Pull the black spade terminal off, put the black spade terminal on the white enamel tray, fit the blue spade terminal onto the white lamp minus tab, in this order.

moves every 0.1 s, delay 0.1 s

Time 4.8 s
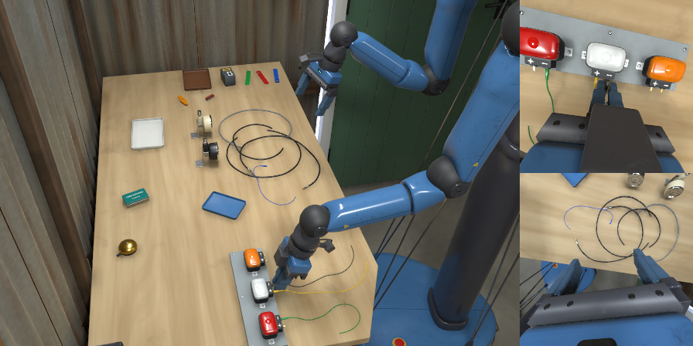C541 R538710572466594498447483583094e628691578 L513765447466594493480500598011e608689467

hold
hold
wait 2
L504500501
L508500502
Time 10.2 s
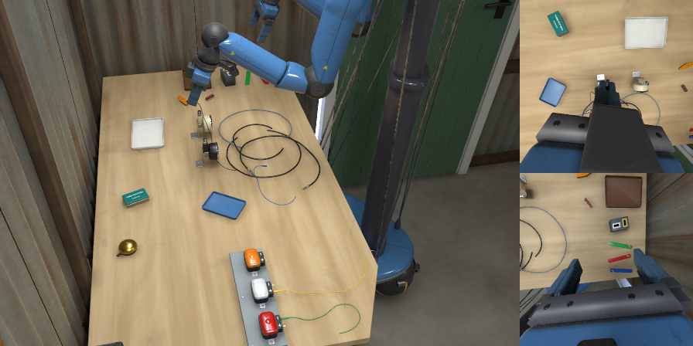C541 R498710691467594506470483594094e588691673 L450713577466594502506500600005e543690571

hold
hold
hold
hold
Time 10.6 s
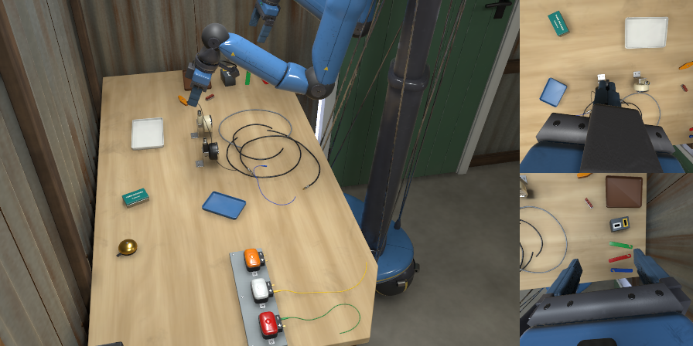C541 R498709690466594507470483594094e588691673 L450713576466594502506500600005e543690571

hold
R500502500 L500502500
R500507499e500508500 L500508499e500508500
R501515499e500517500 L501516499e500517500
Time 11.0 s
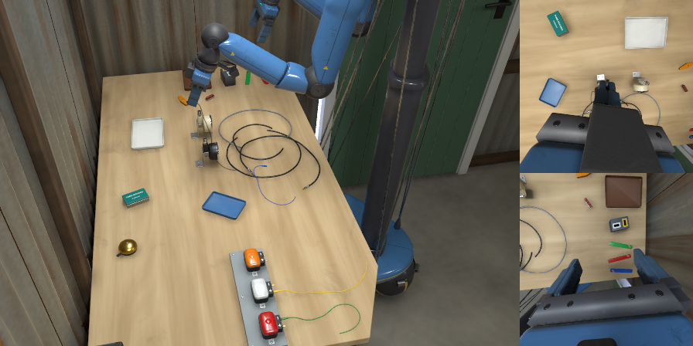C541 R498710691466594507470483594094e588691673 L450713576466594502506500600005e543690571

R500522500e501521500 L501522500e501522500
R500525501e502521500 L500524500e501521500
R500524500e502521500 L499523501e501521500
R500519500e499521500 L500519500e499521500
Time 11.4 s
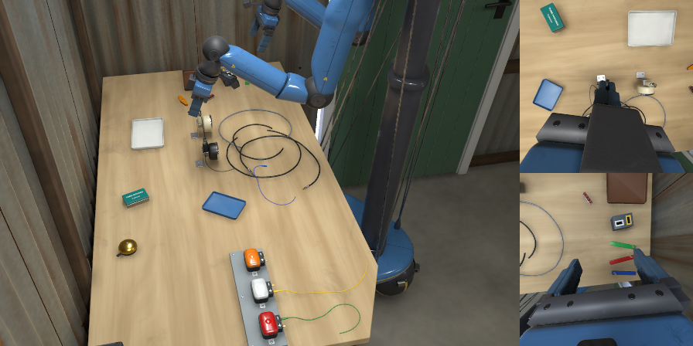C541 R498722690467594507470483594094e588701673 L450725576466594502506500600005e543700571

R500511500e497518501 L500511500e497518500
hold
L500500500
hold
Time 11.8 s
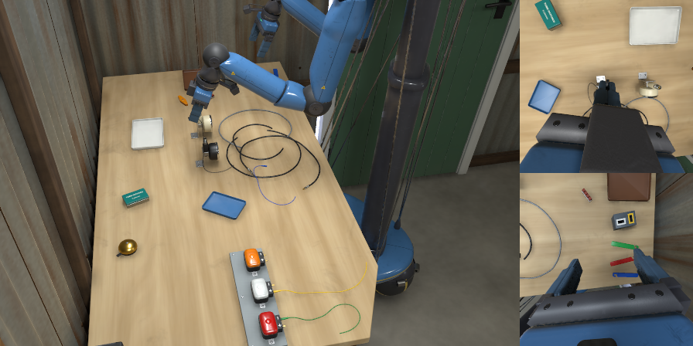C541 R498724690466594507470483594094e587706673 L450727576466594502506500600005e543705571

hold
hold
L496500503
L489500507500501500500
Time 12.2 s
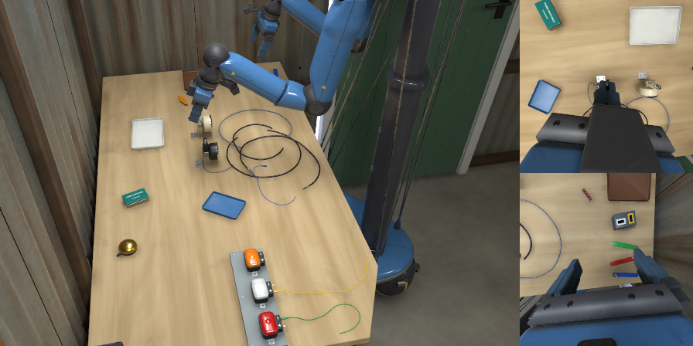C541 R498724690466594507470483594094e587706673 L449728577466594502506500600005e542705571

L479500513500502500500
L470500519501503501500
L464503525501503501500
R500500500 L461507528501504502500
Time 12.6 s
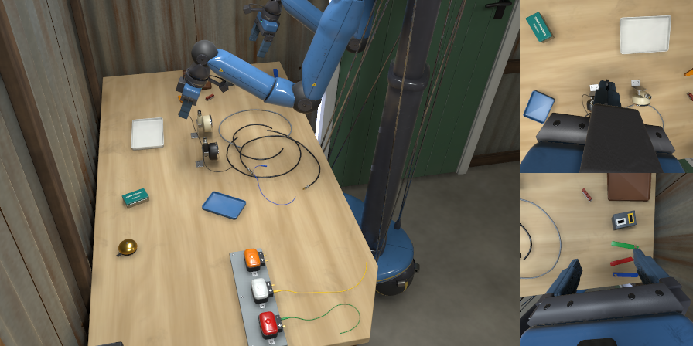C541 R498724690466594507470483594094e587706673 L437728584466594504509499600005e531702573

L461512529501504503500
L463516529502504505500
L466520529502504506500
L469523528502504506500
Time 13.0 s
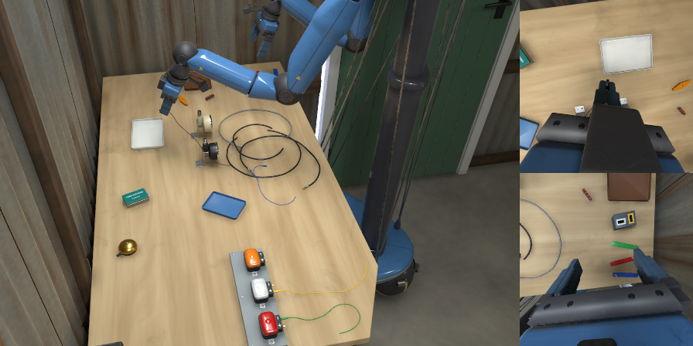C541 R498725690466594507470483594094e588706673 L420735597461592508516498599005e520698577

L474524523502503505500
L478523519502502503500
L483523514501501502500
L487522511
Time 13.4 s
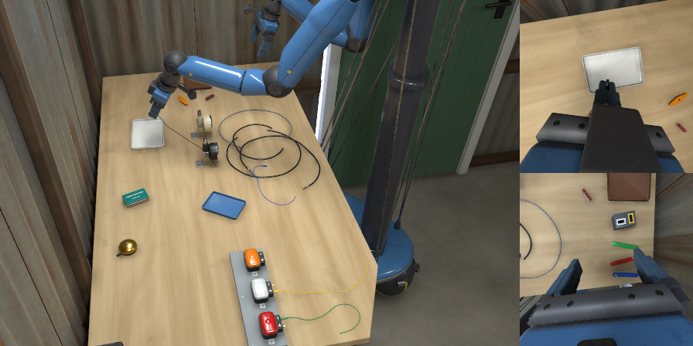C541 R498725690466594507470483594094e588706673 L411745605457590511519497598005e515695580

L491518507
L494512504
L498506502
hold
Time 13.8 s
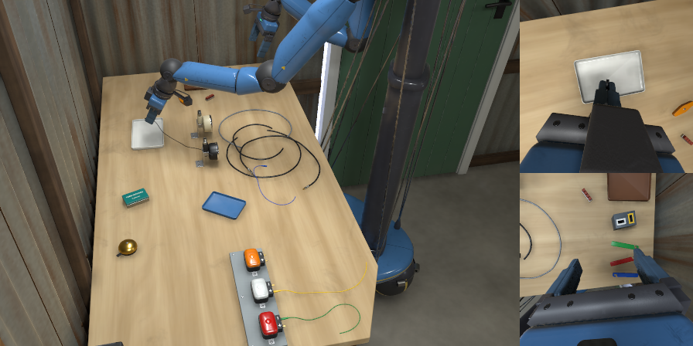C541 R498725690466594507470483594094e588706673 L407752608457589511519497598005e510692582

hold
hold
hold
hold
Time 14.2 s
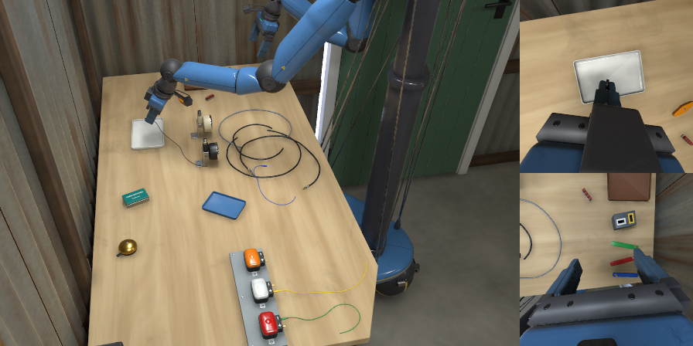C541 R498725690466594507470483594094e588706673 L407752608456589511519497598005e510692582

hold
L499504501
L497509502
L495516504
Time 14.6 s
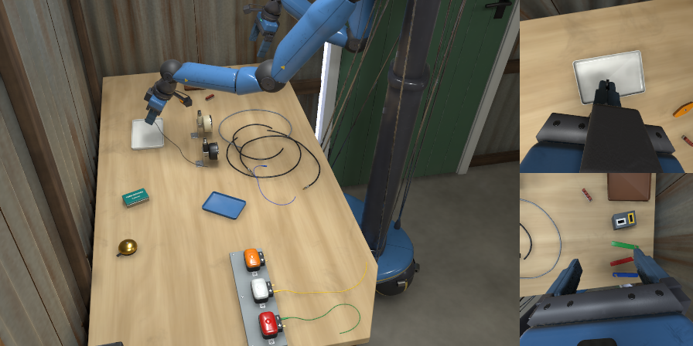C541 R498724690466594507470483594094e588706673 L407753609456589511519497598005e510692582

L494521506
L495519505
L497515503
L499513502501500501500
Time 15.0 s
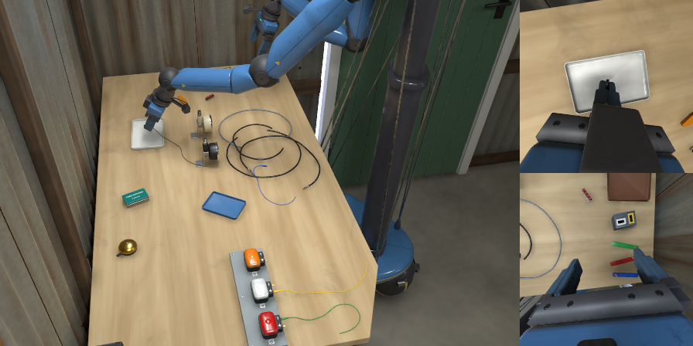C541 R498725690466594507470483594094e588706673 L404762611456589511519497598005e504688584

L501512500
L501510500
L500508500500500500510
L500505500500500500509
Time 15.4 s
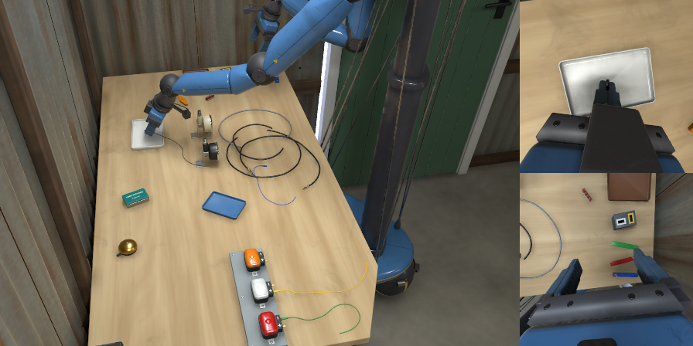C541 R498724690466594507470483594094e588706673 L405767611456589512519496598005e503686584

hold
hold
hold
hold
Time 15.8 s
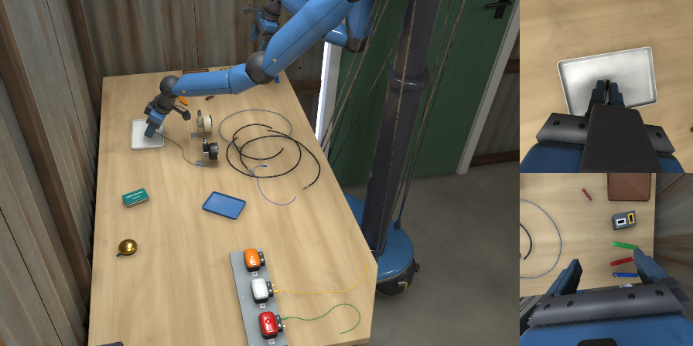C541 R498725690466594507470483594094e588706673 L404767611456589512519496598014e503686584

hold
hold
hold
L500493500
L501485500500500500507
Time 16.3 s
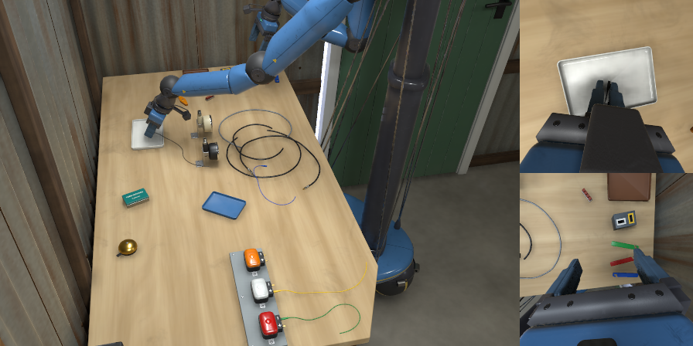C541 R498725690466594507470483594094e588706673 L405767611456589512519496598014e503687584

L503475498
L507467495499500499500
L516462489499499498500
L523460485499499497500
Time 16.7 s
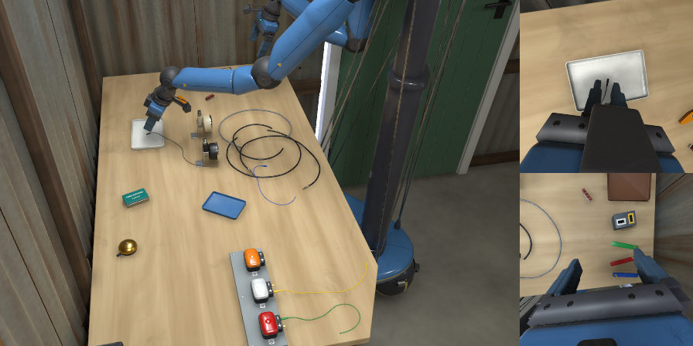C541 R498725690466594507470483594094e587706673 L406757610456589512519497598021e508690583

L527460482499499497500
L529461481499498497500
L533466479499498496500
L536471478498499496500
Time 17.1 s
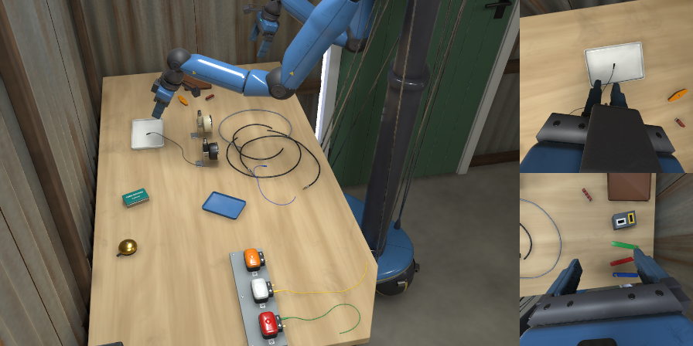C541 R498725690466594507470483594094e587706673 L417739602459591510517497599021e518697579

L540478477498499496500
L544485476499498496500
L547492476499498496500
L548497477498498496500
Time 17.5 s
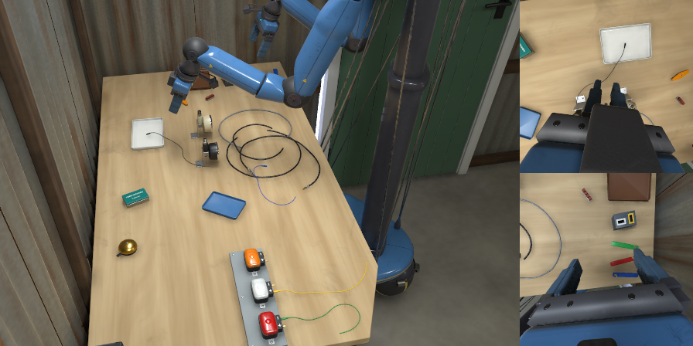C541 R498725690466594507470483594094e587706673 L435729593464593507514498599021e530702575

L549500478498498494500
L550502479499498493500
L550505481499499492500
L551508482499499491500
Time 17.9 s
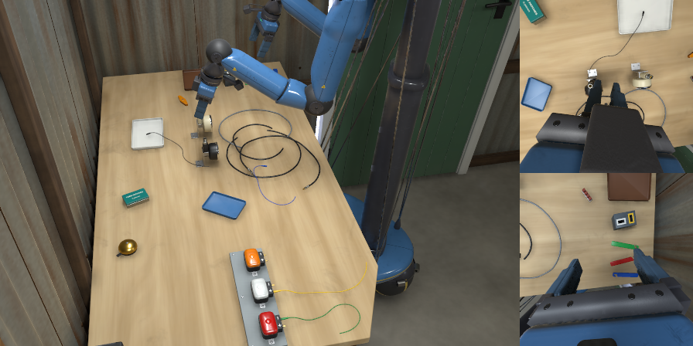C541 R498725690466594507470483594094e587706673 L459729582472596504511499599021e550706571

L550513483499498491500
L549519485499498491500
L546527487498499490500
L542532489498499490500
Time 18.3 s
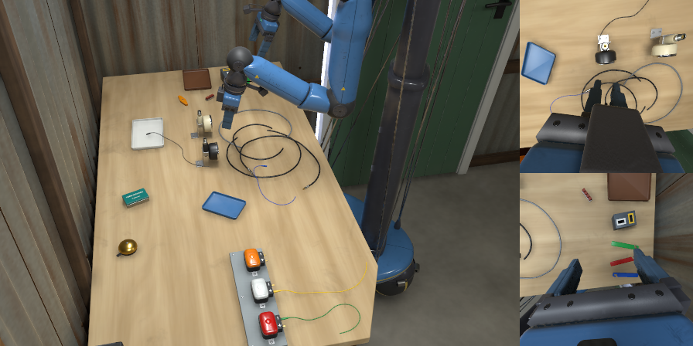C541 R498725690466594507470483594094e587706673 L481735575485599503509499600021e566706569

L539535491499498491500
L535536493499498492500
L526534495499499494500
L516530496
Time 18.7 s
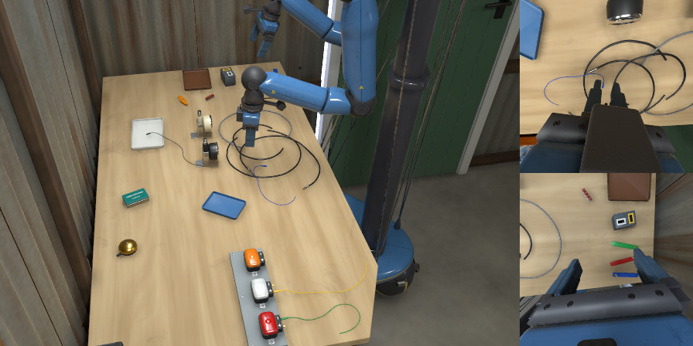C541 R498725690466594507470483594094e587706673 L496749572496600501507500600021e576704569

L507523498500500499500
L502516500500500499500
L500508500
hold
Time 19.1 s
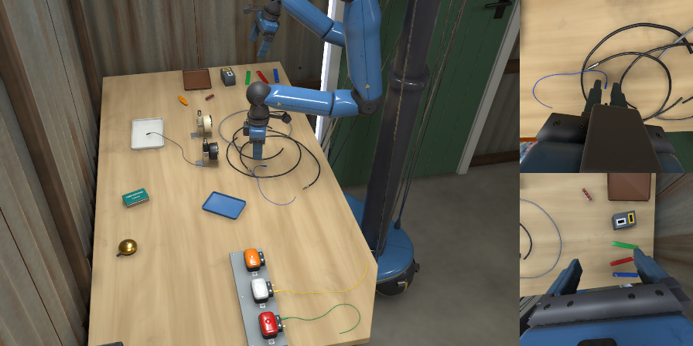C541 R498724690466594507470483594094e588706673 L500760571500600500507500600021e580703569

hold
hold
hold
L502504501
L505509501
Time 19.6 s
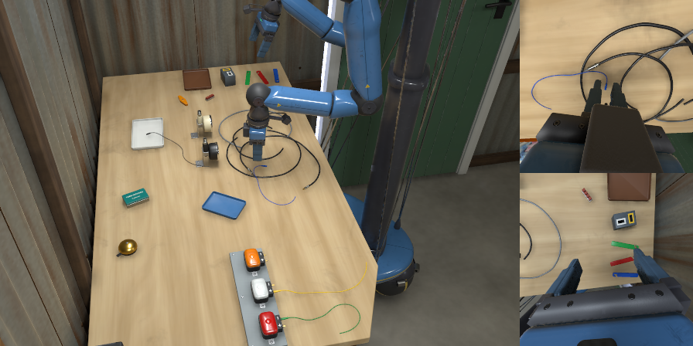C541 R498725690466594507470483594094e588706673 L500761571500600500507500600021e580703569

L507514501
L508516501500499500500
L506514501
L503511501
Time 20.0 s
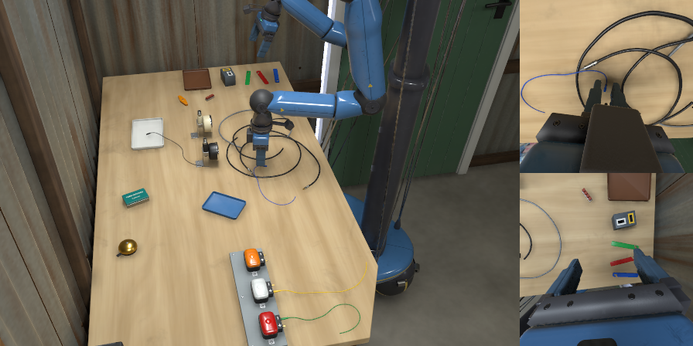C541 R498725690466594507470483594094e588706673 L503767571500600500506500600021e583703569

L501509500
L500507500
L500504500
hold
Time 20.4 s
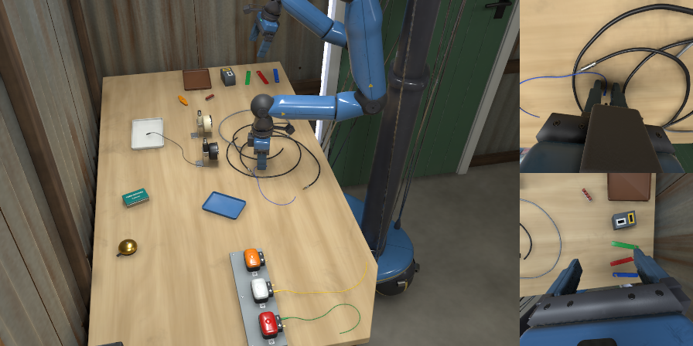C541 R498725690466594507470483594094e588706673 L504770571500600500506500600021e583702569

L499500500500500500480
hold
hold
hold
hold
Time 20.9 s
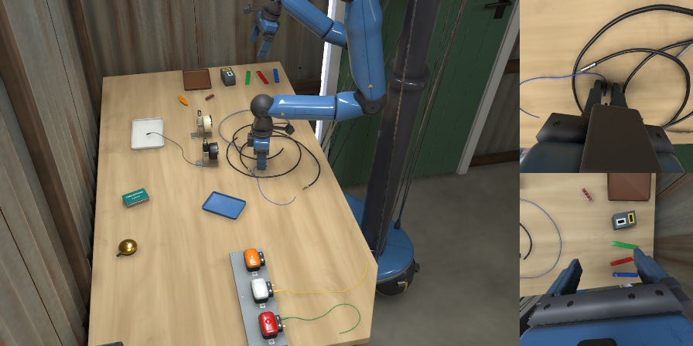C541 R498725690466594507470483594094e588706673 L503770571500600500506500600021e583702569

hold
hold
hold
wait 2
L500494500
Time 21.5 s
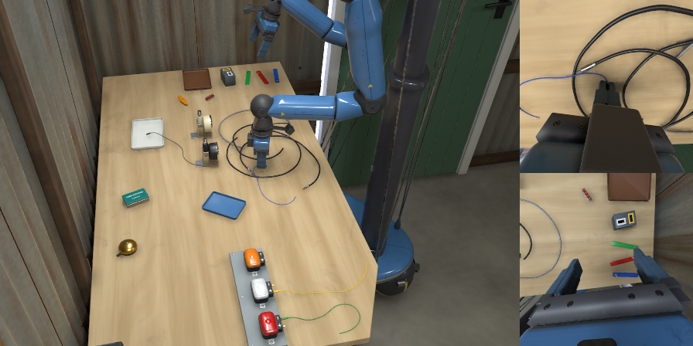C541 R498725690466594507470483594094e588706673 L503770571500600500506500600005e583702569

L501487500
L501478500
L500471500
L500475500
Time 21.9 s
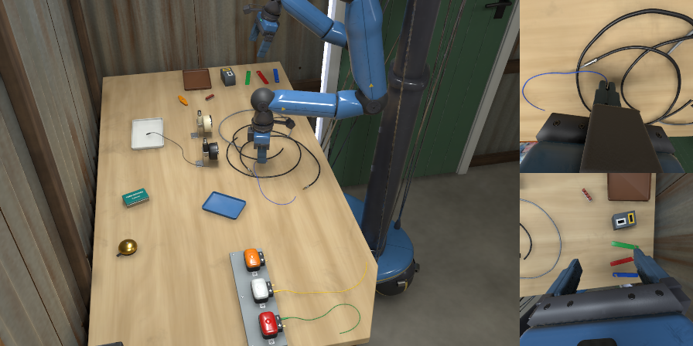C541 R498725690466594507470483594094e588706673 L503763571500600500506500600005e583702569

L500483500
L500492500
hold
L500500500
